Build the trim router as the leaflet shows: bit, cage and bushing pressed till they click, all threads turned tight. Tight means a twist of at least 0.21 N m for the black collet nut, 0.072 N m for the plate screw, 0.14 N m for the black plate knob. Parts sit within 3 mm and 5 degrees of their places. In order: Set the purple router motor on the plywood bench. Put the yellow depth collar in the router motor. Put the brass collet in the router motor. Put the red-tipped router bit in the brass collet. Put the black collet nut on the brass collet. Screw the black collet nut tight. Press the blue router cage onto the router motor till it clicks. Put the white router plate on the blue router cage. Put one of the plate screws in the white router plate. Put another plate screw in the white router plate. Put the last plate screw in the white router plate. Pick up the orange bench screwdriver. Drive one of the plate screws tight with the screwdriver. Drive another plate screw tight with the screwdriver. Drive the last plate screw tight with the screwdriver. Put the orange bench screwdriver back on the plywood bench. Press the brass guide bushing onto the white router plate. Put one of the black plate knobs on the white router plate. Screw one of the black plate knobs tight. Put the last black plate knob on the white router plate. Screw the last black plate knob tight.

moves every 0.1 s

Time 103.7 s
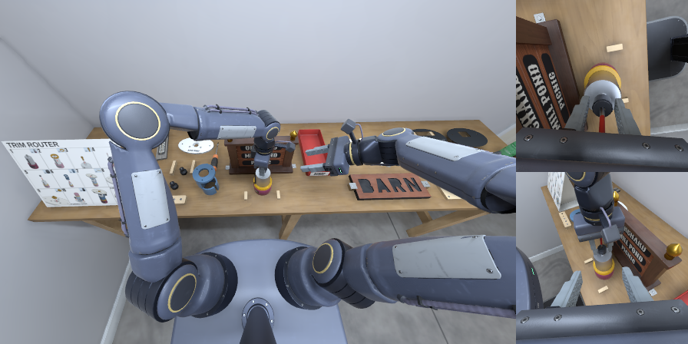C556 R538612336427562529537500593059e575532254 L505644349500600501486501401037e445551311 E497556

L499500499500450500500e510493493
L499499499500468500500
L499499499500488500500
hold
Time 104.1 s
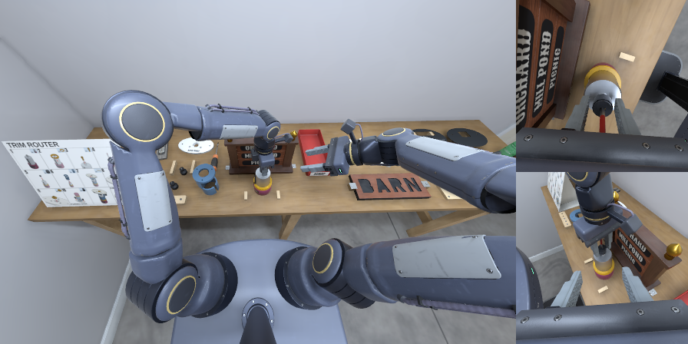C556 R538612336427562529536500593059e575532254 L505644349499600501524501403037e448549309 E497556

L500500499500500500463
hold
L499499499
hold
hold
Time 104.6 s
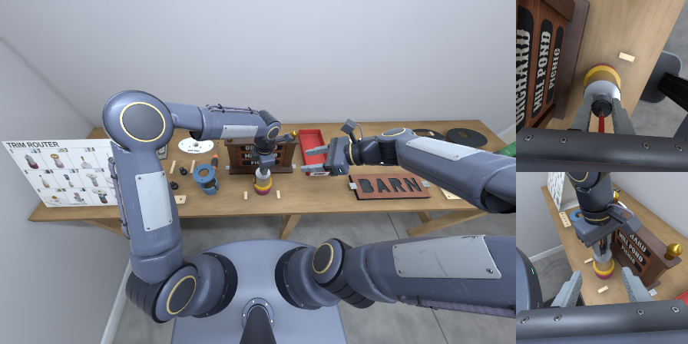C556 R538612336427562529537500593059e575532254 L505644349499600500524501403027e448549309 E497556

hold
L499499499500504500500
L499500499500522500500
L499500499500541500500
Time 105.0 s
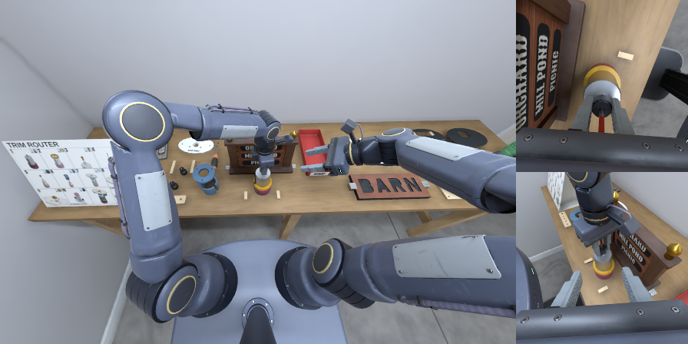C556 R538612336427562529537500593059e575532254 L505644349499600501511501401027e448550310 E497556

L499500500500551500500
L499500500500553500500e487511510
L499500500500554500500
L499500500501553500500
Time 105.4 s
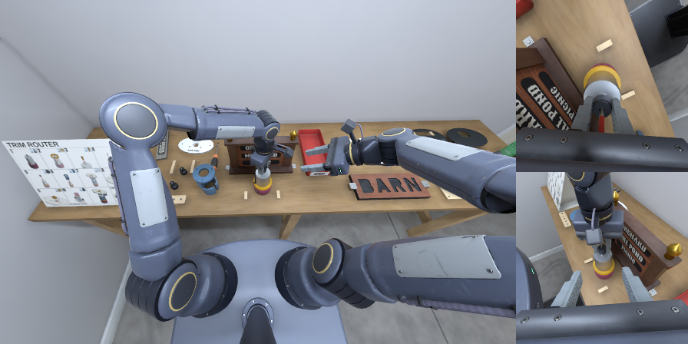C556 R538612336427561529537500593059e575532254 L505644349500600501440500420027e443553313 E497556

L499500500501553500500e488512510
L499500500500553500500
L499500500500554500500
L500500500501553500500
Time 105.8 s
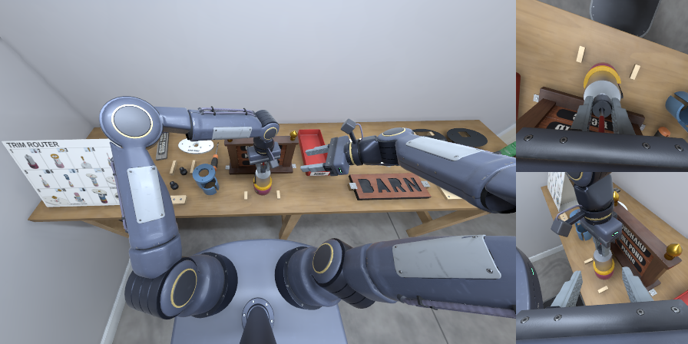C556 R538612337427562529537500593059e575532254 L505644349501600500401501485027e438558317 E497556

L500500499501552500500e491514510
L500500500501554500500
L500500500500554500500
L500500499500553500500e493514508
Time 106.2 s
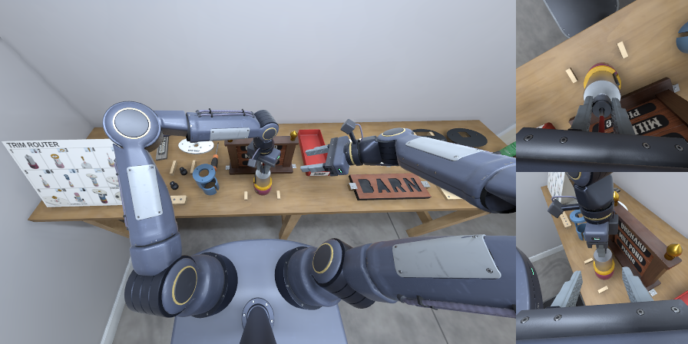C556 R538612336427562529537500593059e575532254 L505645349501600500418501557027e435564320 E497556

L500500499500554500500
L500500499500554500500
L500500499500554500500e495515508
L500500499500553500500
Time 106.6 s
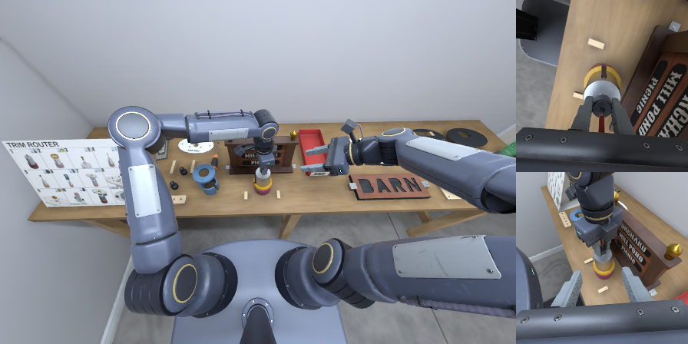C556 R538612336427562529537500593059e575532254 L505644349501600499482501598027e433569323 E497556

L500500499501553500500e496515508
L500500499501553500500
L500500499500554500500
L500500499500555500500e498514506
